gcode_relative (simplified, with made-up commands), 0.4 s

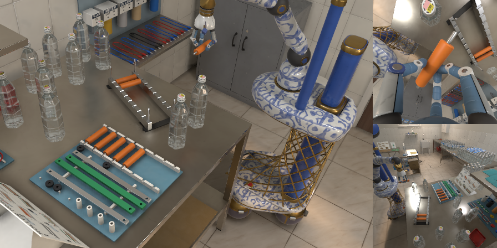R 379 404 353, 0 0 -100, 100 2 0, 19, tips 0 -26 146, 5 11 141, -7 11 141. Base. Camera -352 1710 1200, 38 -65 -66, -82 -57 9

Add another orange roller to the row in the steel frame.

G91 G1 X0.0 Y0.0 Z0.0 A0.0 B0.0 C0.0 S3.7
M100 (base) 82.8 7.0 0.0
